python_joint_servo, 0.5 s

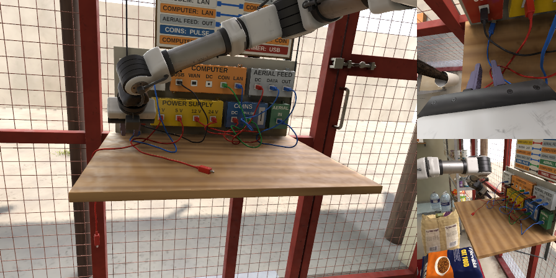R joints 38 91 -114 94 -140 67 103, 899 -14 47, 63 -31 -71, -44 -90 -1, 22. Torso joints 681. Base. Camera 254 361 231, 65 -71 -26, -72 -69 7
arm.servo_j([0.664, 1.591, -1.996, 1.639, -2.437, 1.174, 1.800])
arm.gripper.move(0.022)
torso.move(0.681)
base.move(0.000, 0.000, 0.000)

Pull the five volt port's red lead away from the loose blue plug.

arm.servo_j([0.614, 1.536, -2.003, 1.485, -2.435, 1.146, 1.787])
